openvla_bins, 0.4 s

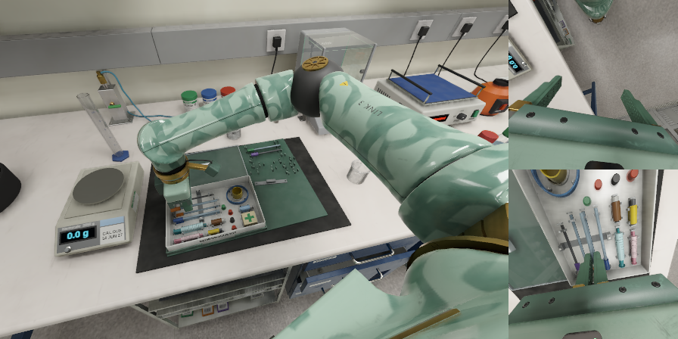R -170 90 543, 0 68 73, 26 71 -66, 4. L -462 233 152, 1 68 73, -38 68 -63, 110. Base. Camera 508, 0 -68 -73

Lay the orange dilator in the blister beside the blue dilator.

129 134 134 128 127 127 0 128 128 128 128 128 128 255 128 128 128
